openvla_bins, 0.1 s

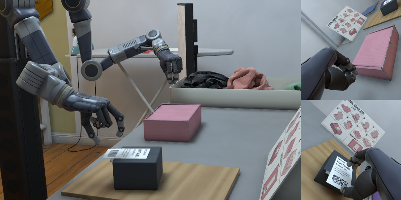R -109 91 1124, 38 91 16, 91 -35 -21, 47, tips 16 16 124, 24 78 126, 6 78 125, -10 40 66, -21 39 60. L 84 -77 1754, 18 98 -10, -37 16 91, 0, tips 14 -45 123, 24 -52 125, 5 -53 125, -10 -41 60, -22 -40 55. Base. Camera 1225, -4 -97 -22

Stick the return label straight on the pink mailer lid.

128 136 130 128 128 128 126 128 128 128 128 128 128 128 128 128 128 128 128 128 128 128 128 128 128 128 128 128 0 128 128 128 128 128 128 128 128 128 128 128 128 128 128 128 128 128 128
